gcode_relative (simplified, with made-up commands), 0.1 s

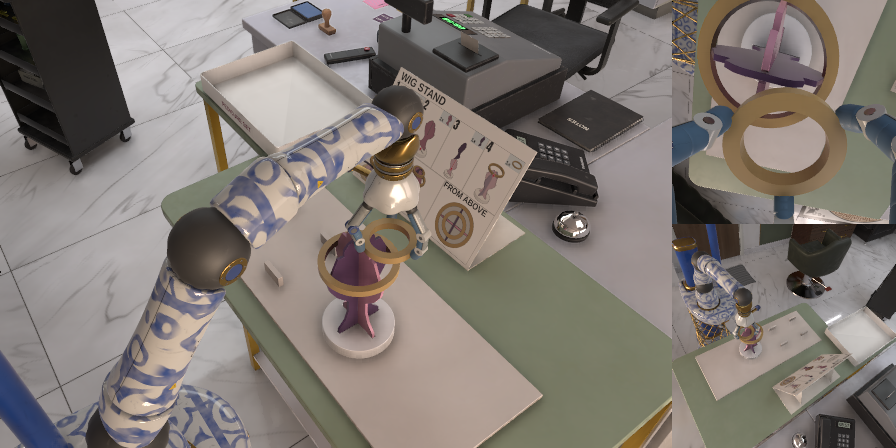R 552 30 297, 0 1 -100, 96 -27 0, 87, tips 0 -50 147, 45 25 146, -46 27 146. Base. Camera 76 -510 1045, 40 58 -71, 81 -58 -2

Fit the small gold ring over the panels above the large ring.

G91 G1 X-7.8 Y15.4 Z-2.3 A-0.3 B-0.5 C-0.1 S72.0
